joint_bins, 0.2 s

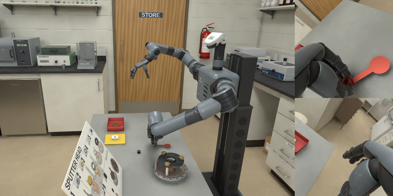R joints 72 101 -50 111 -89 71 -147, 521 -272 290, 0 -1 -100, 100 0 0, 96, tips 17 -13 122, 29 106 123, 6 107 125, -18 107 121. L joints 71 87 -98 99 -38 50 84, 472 235 27, 1 -1 -100, 2 100 -1, 14, tips 16 -27 124, 25 -58 125, 6 -58 125, -13 -40 61. Torso joints 559. Base. Camera 636 1342 681, -10 -94 -33, -99 10 2

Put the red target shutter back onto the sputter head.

128 127 128 128 128 128 128 255 128 128 128 128 128 128 128 128 128 128 128 128 132 131 130 130 127 134 132 0 128 128 128 128 128 128 128 128 128 128 128 127 128 128 128 128
